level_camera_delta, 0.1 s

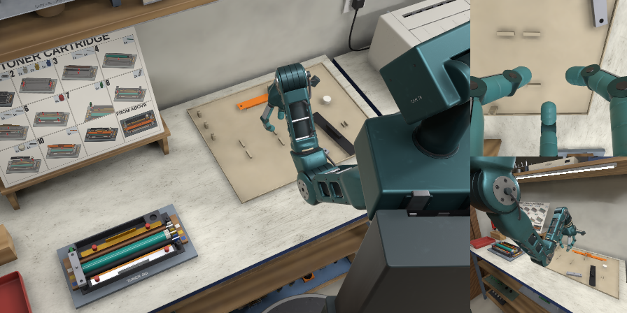R 156 1114 943, 0 100 -4, -3 -4 -100, 42, tips 0 -29 153, 25 15 153, -25 15 153. Base. Camera 1252, 2 80 60, 100 -3 0

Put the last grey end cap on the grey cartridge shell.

R520497495500501500499t500501500i500500500m500499500 B500500500
